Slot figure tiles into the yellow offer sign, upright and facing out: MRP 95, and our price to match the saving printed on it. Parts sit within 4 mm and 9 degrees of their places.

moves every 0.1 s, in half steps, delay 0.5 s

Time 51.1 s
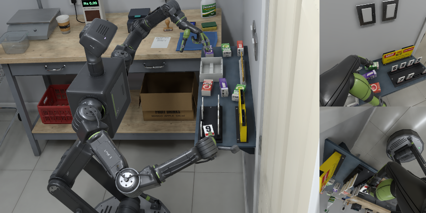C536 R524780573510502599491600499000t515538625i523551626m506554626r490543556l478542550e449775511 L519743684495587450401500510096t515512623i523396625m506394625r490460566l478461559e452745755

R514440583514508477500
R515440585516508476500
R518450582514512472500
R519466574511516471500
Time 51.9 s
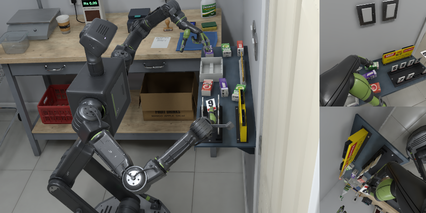C536 R530764596516485598514598513000t515538625i523551626m506554626r490543556l478542550e454778516 L519743684495587450401500510096t515512623i523396625m506394625r490460566l478461559e452745755

R491466543516512471500
R484460539518510470500e503524523
R482456538518510470500
R482456534517508473500
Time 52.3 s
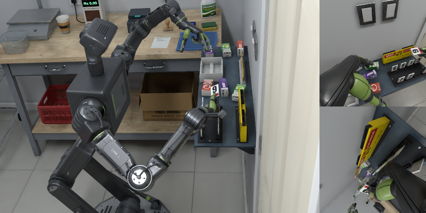C536 R534758610525474593537592516000t515538625i523551626m506554626r490543556l478542550e457782521 L519743684495586450401500510096t515512623i523396625m506394625r490460566l478461559e452745755

R484464524513506479500
R489476516509504485500
R492488508
R496496500501502497500
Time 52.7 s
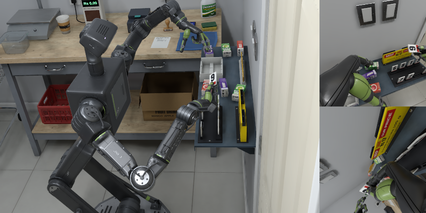C536 R533750620526457587558579522000t515538625i523551626m506554626r490543556l478542550e458788526 L519743684495586450401500510096t515512623i523396625m506394625r490460566l478461559e452745755

hold
hold
L500498491495496502500t500495502i500506501m500506500
L505496482489492505500t500489502i500512501m500512500
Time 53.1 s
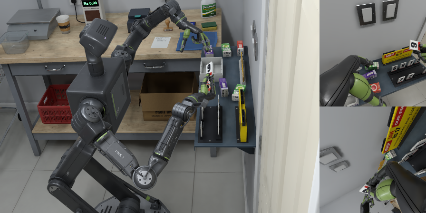C536 R530743625522447582569568525000t515538625i523551626m506554626r490543556l478542550e459793532 L519743684495586450401500510096t515512623i523396625m506394625r490460566l478461559e452745755

L510496474484486509500t500489501m500512500
L512496467480480513500t500488500m500512500
L512496462476478515500t500491500i501506499m500512500
L514496461475478513500t500490500i501509499m500512500
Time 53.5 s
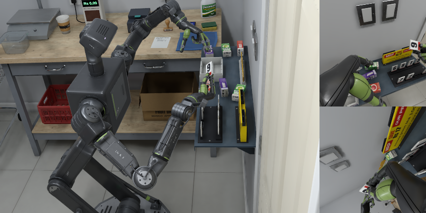C536 R530743625523447582569568525000t515538625i523551626m506554626r490543556l478542550e459794533 L519743684495586450401500510096t515512623i523396625m506394625r490460566l478461559e452745755

Rt503514495i500498498 L514496461473480514500t500489500i500509500m500512500
R497498499 L512494462473480514500t500490500i500511500m500512500
L510494463473480514500t500491500i500512500m500511500
L509494461474480516500t500491500i500511500m500505500
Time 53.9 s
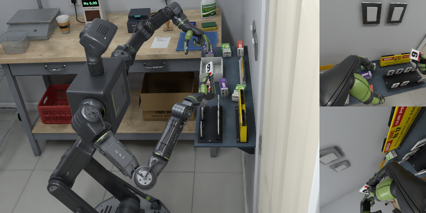C536 R530744625523447582569568525000t515538625i523551626m506554626r490543556l478542550e459794533 L522743678495578438400493499074t515498625i523408626m506409625r490460566l478461559e456747754

L510494463474480516500t500492500m500504500
L511492465472482516500t500499499i500502499m500503499
L509492466472482516500t501494499i500505499m500505499r500500498l501500499e515502494
L508492468472484516500t500498500i500502500m500501500r500501500l501500500e514502492
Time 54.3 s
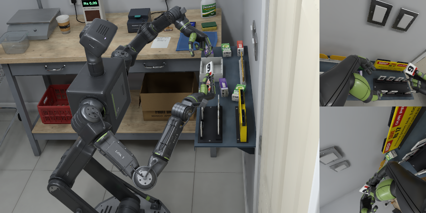C536 R530744625523447582569568525000t515538624i524551626m506554626r490543556l478542550e459794533 L525742669498564424403481486048t515486625i524421626m506425625r490460566l478461559e461749752

L506492469471484515500t500494499i500503500m500501500r500500499l500500499
L506492469472484516500t499500500i500498500m500498500r500500501l500500501
L505492472472484516500t500501500i500498500m500498500
L505492472472484516500
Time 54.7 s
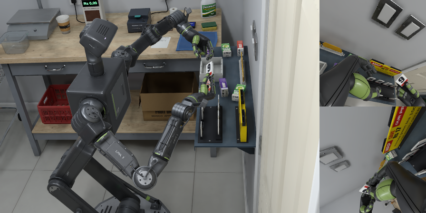C536 R530744625523447582569568525000t515538624i524551626m506554626r490543556l478542550e459794533 L528740661503548412409465478034t515479624i524430625m506430625r490460566l478461559e466751749

L504492474473486518500
L503492477475488517500
L503494481481490512500
L501494487488494507500
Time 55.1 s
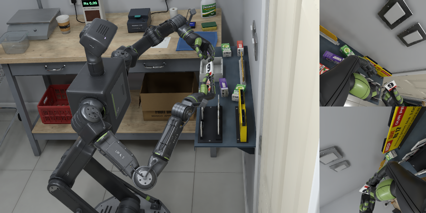C536 R530744625523447582569568525000t515538624i524551626m506554626r490543556l478542550e459794533 L531738654510529405417450476028t515475624i524432625m506431625r490460565l479461559e469752748

L499496492495496502500
hold
L497498499500500500500
hold
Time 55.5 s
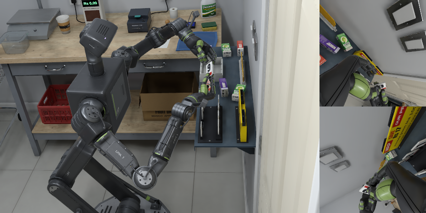C536 R530744625523447582569568525000t515538624i524551626m506554626r490543556l478542550e459794533 L532736649517512402427435479031t515476624i524430625m506430625r490460566l479461560e472754746

hold
hold
hold
L496498495
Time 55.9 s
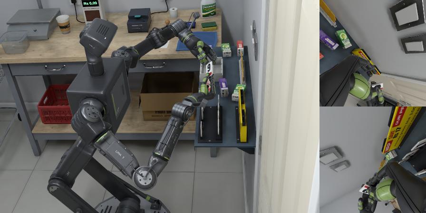C536 R530744625523447582569568525000t515538624i524551626m506554626r490543556l478542550e459794533 L533736648519509402428433480031t515476624i524430625m506430625r490460566l479461560e473755745

L495498493
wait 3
L495500485505498496500t500496500i500504500m500504500
Ri499497498 L495504469508496494500
L496508465t500496500i500504500m500504500
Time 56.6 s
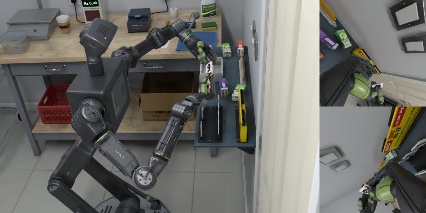C536 R530744625523447582569568525000t515538624i524551626m506554626r490543556l478542550e459794533 L533736648519509402429433480031t515476624i524430625m506430625r490460566l479461560e474755745

L495508469504498498500t500497500m500501500l500500499
L493508475t500499500m500501500l501500500
L495508478t500497500i500502500m500502500
L496504486t500501500i500499500m500499500
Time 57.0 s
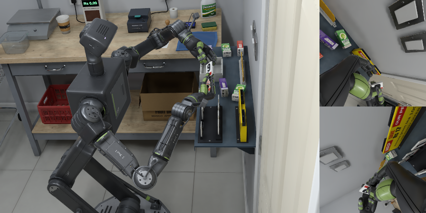C536 R530744625523447582569568525000t515538624i524551626m506554626r490543556l478542550e459794533 L532737646520511403428435478028t515475624i524432625m506432625r490460566l479461560e475755744

Lt500501500i500499500m500500501
Lt500501500i500499500
Lm500501500
L497498499t500496500i500505500m500506499
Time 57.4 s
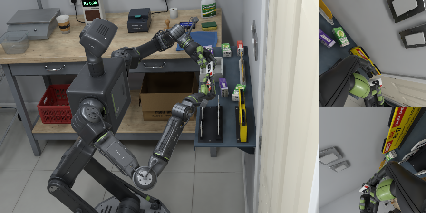C536 R530744625523447582569568525000t515538624i524551626m506554626r490543556l478542550e459794533 L532739640522513403427436475022t515471624i524435625m506434625r490460566l479461559e481757740

L499500498
L501500497t500496500i500505500m500505500
Lt500496500i500505500m500504500
L497498497501500497500i500505500m500504500
Lt500496500i500505500m500505500
L497498499500500500500t500496500i500505500m500505500
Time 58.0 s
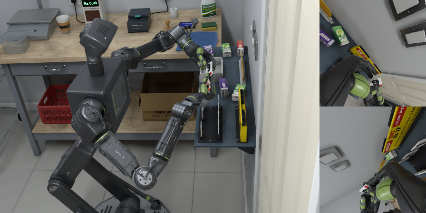C536 R530744625523447582569568525000t515538624i524551626m506554626r490543556l478542550e459794533 L532739639522513403427436475021t515471624i524435625m506436625r490460566l479461560e482757739

Lt500496500i500505500m500505500
Lt500498500i500505500m500504500
Lt500496499i499501499m500501499
Lt500492497i499502498m500502498r500500497l500500498
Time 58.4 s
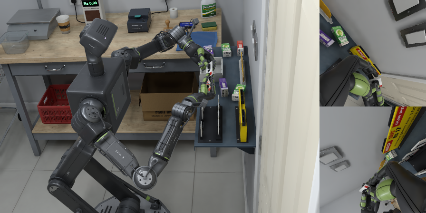C536 R530744625523447582569568525000t515538624i524551626m506554626r490543556l478542550e459794533 L533740638522513403427437475009t515466624i524442625m506442625r490460566l479461560e482757738

Lt501488496i499503498m500503497
Lt501490496m500504497r500500497l500500497
Lt501490497i499505499m499506498r500500497l501500497
Li499505498m499506498r500500497
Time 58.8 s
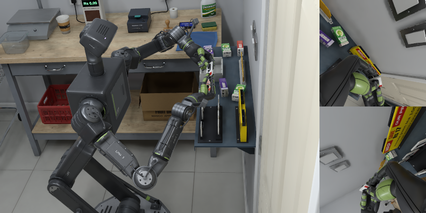C536 R530744625523447582569568525000t515538624i524551626m506554626r490543556l478542550e459794533 L533740638522513403427437475002t515464625i524447626m506447626r490460566l479461560e482758739

Lr500500497l501499498
Lr500500497l500500498
Rt502511497i500501501m500497499
Rt501504499i500499500m500499500 Lr500499497l500500498
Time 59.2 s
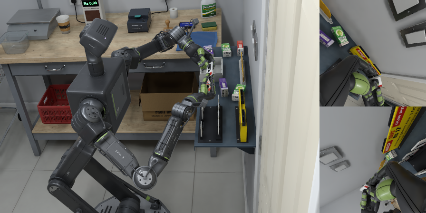C536 R530744625523447582569568525000t515538624i524551626m506554626r490543556l478542550e459794533 L533740638522513403427436475000t515462624i524447625m507446625r490460563l479461557e482758738

Rt500499500i500501500m500501500
Rt500496500i500504501m500503500
Rt500495500i500506501m500505500 Lr499499499l500499499
Rt500486499i499519499m500513499r500498504l500498504
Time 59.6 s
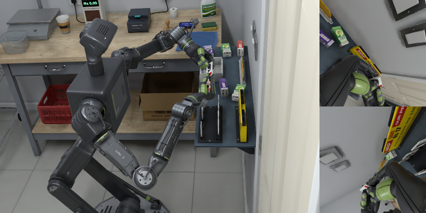C536 R530744625523447582569568525000t515538624i524551626m506554626r490543556l478542550e459794533 L533740638522513403427436475000t515462624i524448625m506447625r490460560l479460554e482758738

Rt500490500i500516500r500499504l500499503
Rt500494500i500510499m500507500r500498507l501498506 Lr500499499l500499499
Ri501503499l500499502
Rt500501500r500500504l501498503
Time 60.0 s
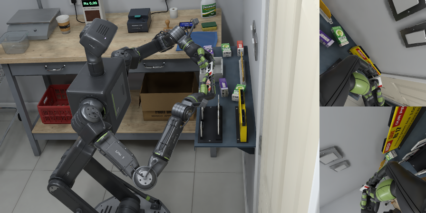C536 R530744625523447582569568525004t515535625i524553626m507556626r490543556l478542550e459794533 L533740638522513403427436475000t515462624i524448625m506447625r490459557l479460552e482758738

Rr500500502l501499503
Rr500500502
Rr500500502
Rl500500501
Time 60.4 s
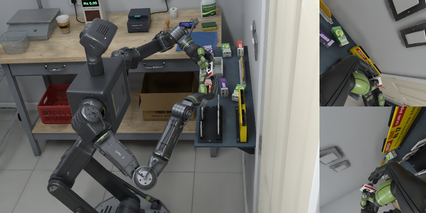C536 R530744625523447582569568525028t515525625i523568627m507568625r490541561l478540555e459794533 L533740638522513403427436475000t515462624i524448625m506447625r490458556l478459551e482758739

Rr500500501
hold
R496498495
R492508482
R488520464
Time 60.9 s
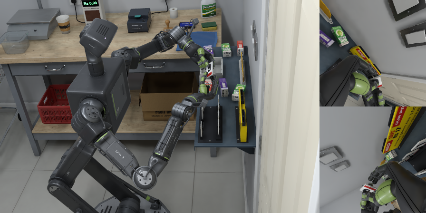C536 R530744625523447582569568525027t515526625i524568626m507567626r490541565l479539559e459794533 L533740638522513403427436475000t515462624i524448625m506447625r490458556l478458551e482758739

R485526450
R483526440
R485518426e452476434
R487508410
R488500398
R490498391500502500500
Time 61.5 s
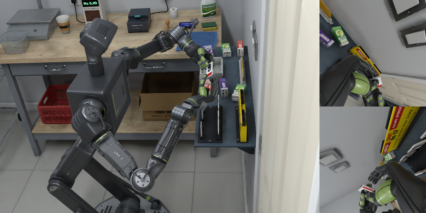C536 R529746621523447582569568525027t515526625i524568626m507567626r490540566l479539559e456794530 L533740639522513403427436475000t515462624i524448625m506447625r490458556l478458551e482758738

R487498390
R485498391
R486498397
R488498403
